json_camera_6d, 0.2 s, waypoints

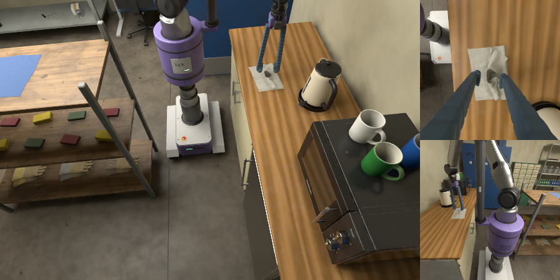R 327 -409 1407, 4 55 83, 100 3 -7, 63. Camera 1933, -5 -56 -83
{"arm": {"position": [0.327, -0.409, 1.407], "rotation": [0.062, -0.832, 0.551, 0.997, 0.029, -0.068], "gripper": 0.063}}

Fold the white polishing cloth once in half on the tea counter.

{"arm": {"position": [0.333, -0.411, 1.407], "rotation": [0.340, -0.787, 0.514, 0.940, 0.262, -0.220], "gripper": 0.077}}
